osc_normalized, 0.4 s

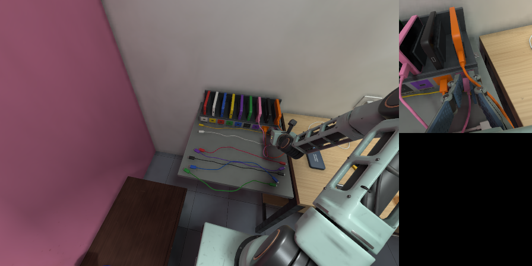R 655 -106 44, 83 -1 -56, 4 -100 8, 15. Base. Camera -5 154 697, 63 16 -76, 24 -97 0

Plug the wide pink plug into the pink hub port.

[-0.060, -0.003, -0.013, 0.003, 0.025, -0.002, 1.00, 0.000, 0.000, 0.000]
